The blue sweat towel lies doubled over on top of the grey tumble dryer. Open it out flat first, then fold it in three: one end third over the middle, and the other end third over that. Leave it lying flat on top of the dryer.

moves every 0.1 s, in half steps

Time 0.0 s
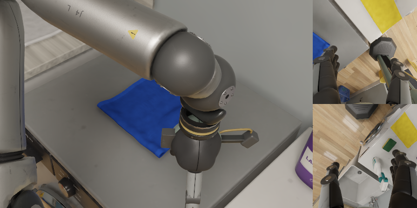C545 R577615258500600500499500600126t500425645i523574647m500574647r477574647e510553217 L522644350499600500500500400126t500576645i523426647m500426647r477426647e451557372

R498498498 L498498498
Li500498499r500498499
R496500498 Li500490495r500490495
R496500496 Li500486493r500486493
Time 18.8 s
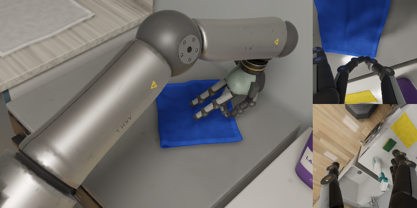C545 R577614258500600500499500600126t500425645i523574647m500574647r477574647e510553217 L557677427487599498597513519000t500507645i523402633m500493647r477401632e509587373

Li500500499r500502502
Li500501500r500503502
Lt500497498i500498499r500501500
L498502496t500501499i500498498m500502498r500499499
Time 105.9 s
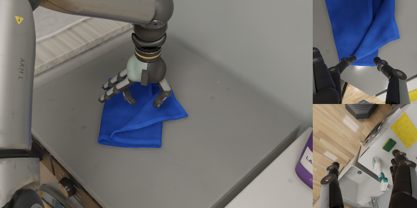C545 R577615258500600499499501600126t500425645i523574647m500574647r477574647e510553217 L504674433498600500600502491043t500531645i523397629m500471647r477398629e451570383

L577486537500506496500
L573490537
L562490532502504498500
L550490525
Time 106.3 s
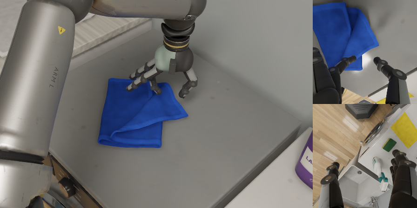C545 R577615258500600499499501600126t500425645i523574647m500574647r477574647e510553217 L519673440499600500599501488043t500531645i523397629m500471647r477398629e468575385

L533490516502502498500
L521492511
hold
hold
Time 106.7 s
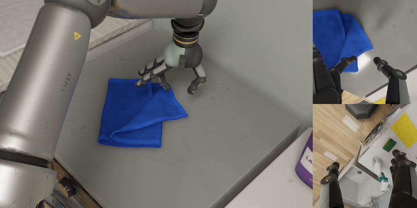C545 R577614258500600500499500600126t500425645i523574647m500574647r477574647e510553217 L524672443500600500599500487043t500531645i523397629m500471647r477398629e474577385

L500514498500506498500
L502532500500512500500
L502550500500518500500
L504560500500522500500
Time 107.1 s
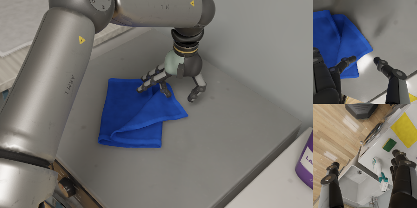C545 R577615258500600500499500600126t500425645i523574647m500574647r477574647e510553217 L525681443500600500597500477043t500531645i523397629m500471647r477398629e476580386

L502558500500516500500
L500552498502510500500
L500538498
L498524498500502498500e503526510
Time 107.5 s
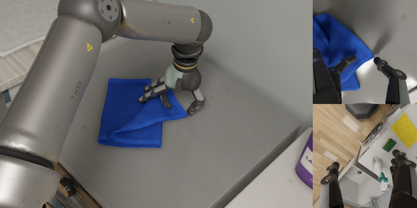C545 R577615258500600499499501600126t500425645i523574647m500574647r477574647e510553217 L525691443499600500595501470043t500531645i523397629m500471647r477398629e478586388

L496510498
hold
L498498496
hold
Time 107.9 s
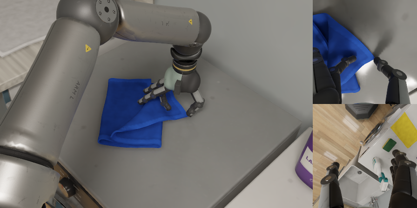C545 R577614258500600500499500600126t500425645i523574647m500574647r477574647e510553217 L525692443500600500595500470043t500531645i523397629m500471647r477398629e477587389

hold
hold
L498500498
L498502498
L496502496
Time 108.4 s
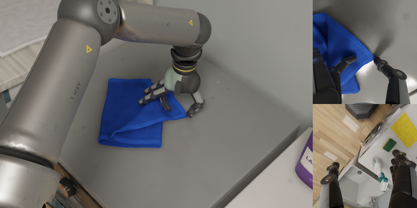C545 R577614258500600500499500600126t500425645i523574647m500574647r477574647e510553217 L525693443500600500595500470042t500531645i523397629m500471647r477398629e477588389

L496502496
hold
L498500498
hold
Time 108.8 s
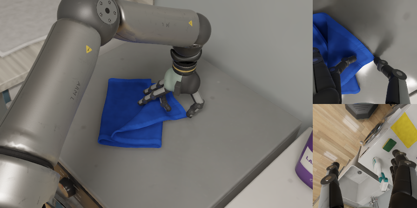C545 R577614258500600500499500600126t500425645i523574647m500574647r477574647e510553217 L525693443500600500595500470042t500531645i523397629m500472646r477398629e477588389

hold
Lt500497500m500503500
Lt500495500m500504500
L498502498
Lt500495500m500504500
L498500496t500495500m500504500
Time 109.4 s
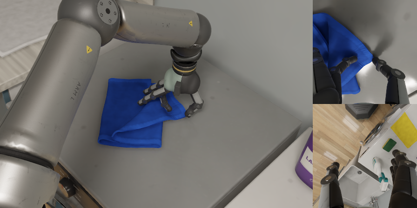C545 R577614258500600500499500600126t500425645i523574647m500574647r477574647e510553217 L525693443500600500595500470036t500527645i523397629m500474646r477398629e477588389

Lt500495500
Lt500495500m500504501
Lt500495500
L498502498t500495500m500504501
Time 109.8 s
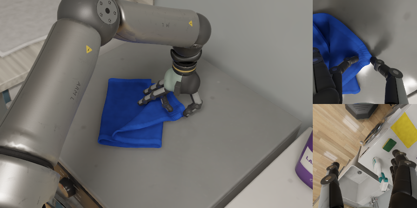C545 R577615258500600500499500600126t500425645i523574647m500574647r477574647e510553217 L525693443500600500595500470027t500522645i523397629m500477646r477398629e477588389

Lt500495500m500505500
Lt500495500m500505500
L500500496t500495500m500504500
Lt500495500m500504500
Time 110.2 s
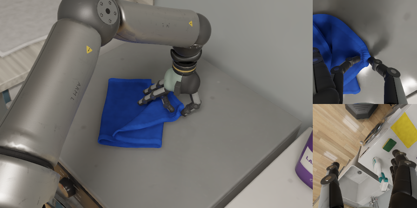C545 R577615258500600500499500600126t500425645i523574647m500574647r477574647e510553217 L525693443500600500595500470017t500516645i523397629m500482646r477398629e477588389

L498502498t500495500m500504500
Lt500495500
L498500496t500495500m500503501
Lt500495500m500503501
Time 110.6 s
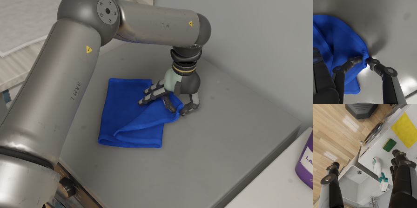C545 R577614258500600500499500600126t500425645i523574647m500574647r477574647e510553217 L525693443500600500595500470007t500511645i523397629m500486646r477398629e477588389

Lt500495500m500503501
Lt500495500m500504500
Lt500495500m500505500
Lt500494500m500501500
Lt500495499
Lt500490495i500502501m500514495r500502502
Lt500483491i500504504m500526488r500506505
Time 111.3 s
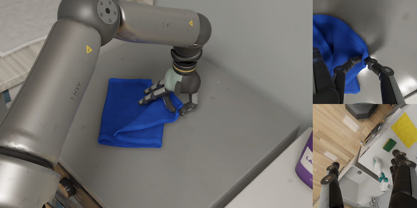C545 R577615258500600500499500600126t500425645i523574647m500574647r477574647e510553217 L525693443500600500595500470003t500507646i523398630m500486647r477398629e477588389

Lt500478487i500506505m500534482
Li500506505r500506505
Li500506505r500506505
Li500506505r500507505
